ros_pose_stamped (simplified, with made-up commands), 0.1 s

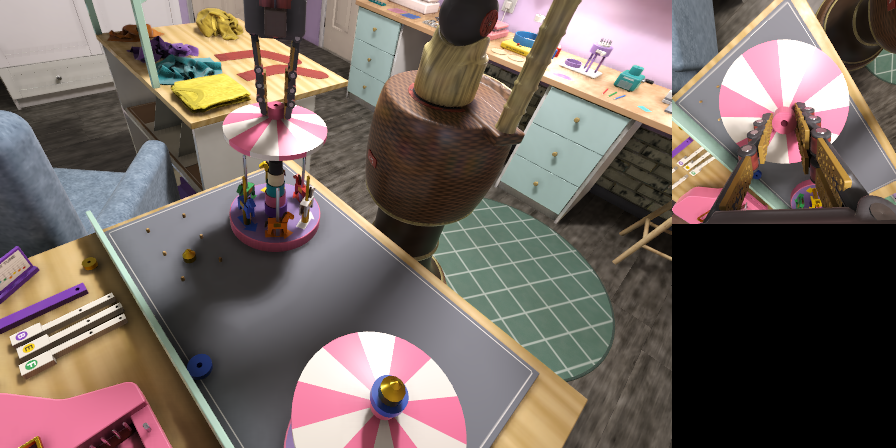R 525 163 305, 0 0 -100, -98 18 0, 29. Camera 638 780 618, -29 -66 -70, -95 29 12
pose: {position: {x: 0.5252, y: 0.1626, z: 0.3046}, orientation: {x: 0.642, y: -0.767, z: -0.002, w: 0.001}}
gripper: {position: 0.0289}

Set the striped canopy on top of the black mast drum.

pose: {position: {x: 0.5215, y: 0.1622, z: 0.2740}, orientation: {x: 0.642, y: -0.767, z: -0.003, w: 0.001}}
gripper: {position: 0.0209}
